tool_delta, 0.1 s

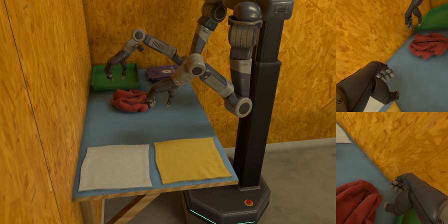R -261 630 1436, -8 99 -7, -89 -10 -45, 42, tips 15 18 124, 21 75 125, 4 75 125, -13 76 121, -28 78 109. L -36 617 1139, -14 99 5, 97 15 -18, 42, tips 15 -18 124, 21 -75 126, 4 -75 126, -13 -76 121, -28 -78 109. Base. Camera 1564, 0 50 87, 100 1 0

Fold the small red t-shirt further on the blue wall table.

R496496500496502485499t500500500i500500500m500500500r500500500l500500500 L514478503503503516500t500500500i500500500m500500500r500500500l500500500 B500500500
